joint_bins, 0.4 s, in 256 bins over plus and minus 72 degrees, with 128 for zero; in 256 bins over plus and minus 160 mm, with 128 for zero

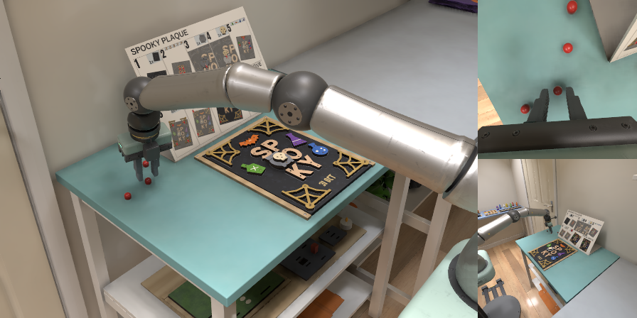R joints -13 71 -3 37 -2 63 31, 787 141 832, 17 -5 -98, -30 -95 0, 27. Torso joints 491. Base. Camera -39 721 1537, 56 -61 -56, -74 -67 -1

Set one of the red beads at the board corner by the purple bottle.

128 130 128 128 128 126 128 62 128 128 128 128
